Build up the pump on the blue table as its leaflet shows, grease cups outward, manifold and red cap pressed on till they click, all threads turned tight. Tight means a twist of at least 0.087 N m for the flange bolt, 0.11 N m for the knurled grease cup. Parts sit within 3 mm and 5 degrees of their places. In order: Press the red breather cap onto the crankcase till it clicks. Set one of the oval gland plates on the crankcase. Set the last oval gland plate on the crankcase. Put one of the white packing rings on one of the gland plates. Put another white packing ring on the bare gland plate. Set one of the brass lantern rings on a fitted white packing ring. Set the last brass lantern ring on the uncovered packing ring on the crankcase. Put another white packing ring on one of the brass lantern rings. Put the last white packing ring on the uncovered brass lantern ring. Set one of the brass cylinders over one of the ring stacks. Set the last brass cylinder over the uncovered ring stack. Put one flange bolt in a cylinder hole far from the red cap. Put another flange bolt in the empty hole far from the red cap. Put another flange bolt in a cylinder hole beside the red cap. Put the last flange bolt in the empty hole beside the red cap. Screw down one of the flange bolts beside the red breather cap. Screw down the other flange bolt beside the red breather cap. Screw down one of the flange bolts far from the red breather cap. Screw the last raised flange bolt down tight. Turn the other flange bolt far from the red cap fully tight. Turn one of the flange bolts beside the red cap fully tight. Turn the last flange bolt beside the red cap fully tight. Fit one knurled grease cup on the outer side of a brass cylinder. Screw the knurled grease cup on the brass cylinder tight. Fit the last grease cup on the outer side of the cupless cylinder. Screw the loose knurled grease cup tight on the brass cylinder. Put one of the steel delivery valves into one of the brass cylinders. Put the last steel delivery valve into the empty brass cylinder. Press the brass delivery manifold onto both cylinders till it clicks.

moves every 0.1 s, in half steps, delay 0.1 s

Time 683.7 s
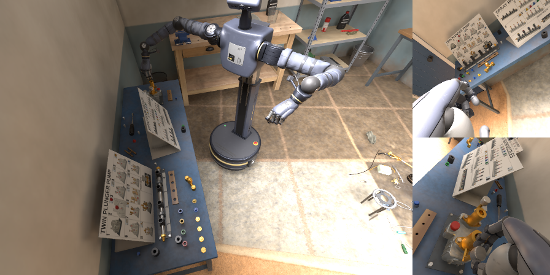C551 R380724596500600501481501402017t514531624i525563625m506563625r490541558l479540552e446645652 L578676418500600500594500534023t517479606i516427608m506456574r490460566l479461560e658650473

R500502500500580502500
R500500500500566502500
R500500500498558500500r499501499l500501500
R500500500498552500500e509480506
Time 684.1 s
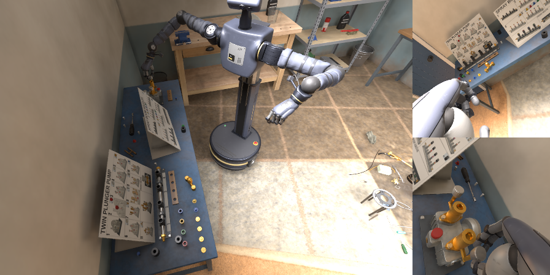C551 R381724596500600500435500424017t515531624i525563625m506562625r490542556l478542551e451638657 L578676418500600500594500534023t517479606i516427608m506456574r490460566l479461560e658650473

R500500500500546500500
R500500500500546500500
R500502500500548500500e503504504
R500502498500558500500
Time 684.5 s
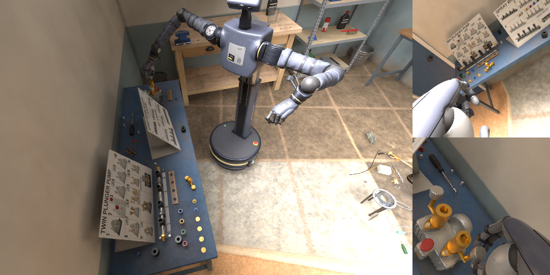C551 R381724596500600500413500451017t514531624i525563625m506562625r490542556l478542551e452637657 L578676418500600500594500534023t517479606i516427608m506456574r490460566l479461560e658650473

R500500498500568500500
R500500498500578500500
R498500498500590500500
R498500498500598500500
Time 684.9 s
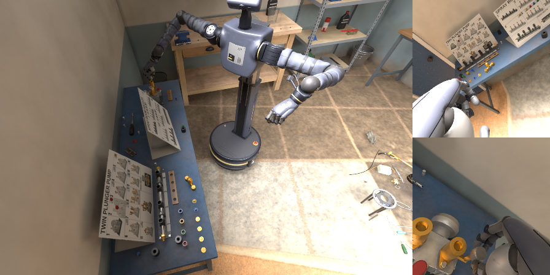C551 R381724596500600500400500504017t514530624i524563625m506562625r490542556l478542551e449642655 L578676418500600500594500534023t517479606i516427608m506456574r490460566l479461560e658650473

R498500498500600500500
R498500498502598500500t505520493r500501500
R498500498502598500500
R498500498502600500500e455542432
